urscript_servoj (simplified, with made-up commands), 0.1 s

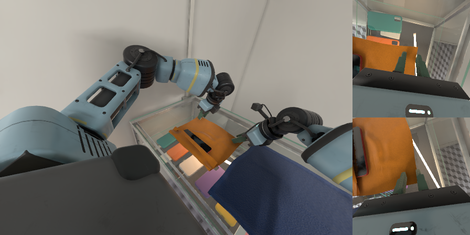R joints 114 -4 -89 55 -74 59 -32, 587 165 17, 5 57 -82, 100 -7 1, 26. L joints -41 143 54 80 -85 84 124, 595 366 21, 3 36 -93, 100 -6 1, 26. Torso joints 415. Base. Camera 166 68 386, 52 61 -60, 77 -64 0
right: servoj([1.9956, -0.0655, -1.5560, 0.9573, -1.2999, 1.0336, -0.5640])
right: rq_move(195)
left: servoj([-0.7138, 2.5017, 0.9390, 1.3900, -1.4900, 1.4725, 2.1649])
left: rq_move(196)
set_torso([0.415])
set_base([0.000, 0.000, 0.0000])

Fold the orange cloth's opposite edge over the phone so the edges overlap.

right: servoj([1.9831, -0.0684, -1.5601, 0.9496, -1.3039, 1.0265, -0.5728])
left: servoj([-0.7272, 2.5057, 0.9333, 1.3854, -1.4929, 1.4587, 2.1680])
set_base([0.000, 0.000, 0.0001])
